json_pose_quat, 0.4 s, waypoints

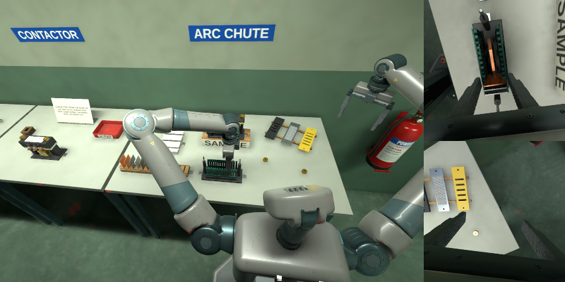R 602 -360 277, 0 0 -100, -58 -81 0, 128. L 440 196 108, 0 0 -100, 100 -1 0, 60. Base. Camera -168 156 923, 67 13 -73, 13 -99 -6
{"right": {"position": [0.602, -0.360, 0.277], "rotation": [0.001, -0.952, 0.305, -0.001], "gripper": 0.128}, "left": {"position": [0.440, 0.196, 0.108], "rotation": [0.000, 0.709, 0.705, -0.001], "gripper": 0.060}, "base": [0.000, 0.000, 0.000]}

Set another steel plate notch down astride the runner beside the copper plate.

{"right": {"position": [0.602, -0.361, 0.277]}, "left": {"position": [0.440, 0.242, 0.133], "rotation": [-0.004, 0.709, 0.705, 0.001], "gripper": 0.066}}
